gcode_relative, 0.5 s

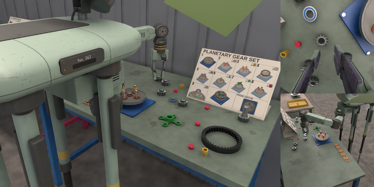R 716 75 118, -1 0 -100, -77 64 1, 33. Base. Camera -328 -575 600, 72 54 -44, 60 -80 1

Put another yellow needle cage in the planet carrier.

G91 G1 X102.9 Y-49.5 Z-18.6 A0.4 B0.1 C-9.5 S32.9
